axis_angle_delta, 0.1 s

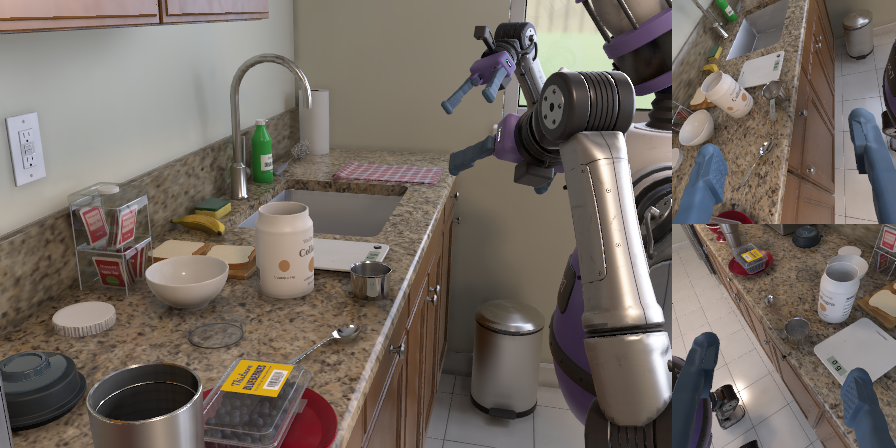R 367 -248 1257, 39 74 -54, 73 -61 -30, 100. L 285 274 1237, 38 -77 -51, -93 -30 -23, 100. Camera 269 1133 1438, 25 -92 -31, -97 -26 -1

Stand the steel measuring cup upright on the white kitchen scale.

stay
